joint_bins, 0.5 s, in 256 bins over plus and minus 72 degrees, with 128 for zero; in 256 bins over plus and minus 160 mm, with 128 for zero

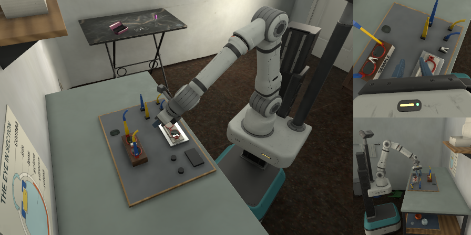R joints 18 12 113 -46 49 95, 498 -267 86, 6 -59 -81, -99 -11 1, 39. Torso joints 318. Base. Camera 987 247 741, -57 -48 -67, -65 76 0

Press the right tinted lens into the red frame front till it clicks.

141 125 129 137 100 80 127 128 128 128 128
